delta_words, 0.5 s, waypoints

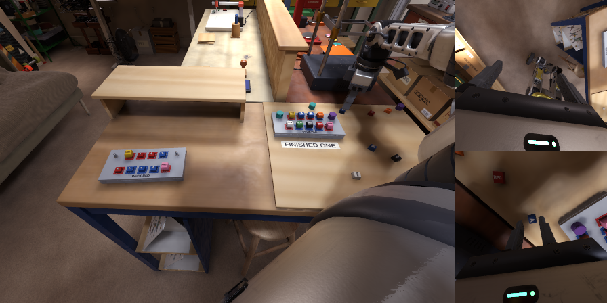R 405 387 560, 0 100 0, -50 0 -86, 31. L -422 119 -64, 0 100 0, 62 0 78, 110. Base. Head -34 49. Camera 435, 0 75 66, 100 0 0

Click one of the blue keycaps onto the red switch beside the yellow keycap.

R left 4 down 26 tipaway 0 L right 0 B500500500
